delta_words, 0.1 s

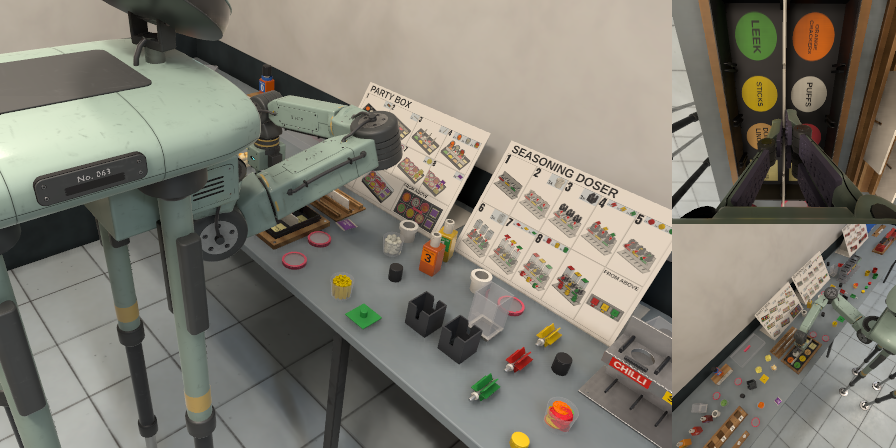R -130 772 1279, 0 100 0, 75 0 66, 2. Base. Camera 819, 4 55 83, 100 -7 0

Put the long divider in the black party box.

R down 4 close 2 B500500500
